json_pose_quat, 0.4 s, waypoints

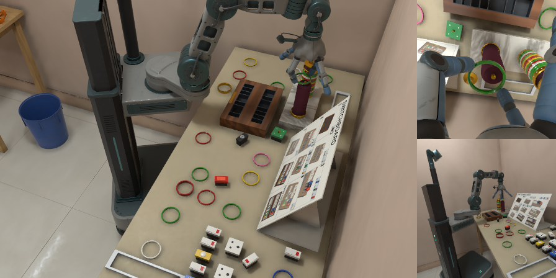R 545 -202 228, 0 0 -100, 90 43 0, 55, tips 0 -37 157, 114 0 146, 0 37 157, -118 0 143. Base. Camera 82 -1279 1134, 8 67 -74, 99 -12 0
{"arm": {"position": [0.545, -0.202, 0.228], "rotation": [0.001, -0.532, -0.847, 0.002], "gripper": 0.055, "thumb": [0.000, -0.037, 0.157], "index": [0.114, 0.000, 0.146], "middle": [0.000, 0.037, 0.157], "ring": [-0.118, 0.000, 0.143]}, "base": [0.000, 0.000, 0.000]}

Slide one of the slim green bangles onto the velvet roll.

{"arm": {"position": [0.560, -0.195, 0.215], "rotation": [-0.002, -0.532, -0.847, 0.001], "gripper": 0.040, "thumb": [0.000, -0.035, 0.156], "middle": [0.000, 0.034, 0.157], "ring": [-0.119, 0.000, 0.143]}, "base": [0.001, 0.000, 0.000]}
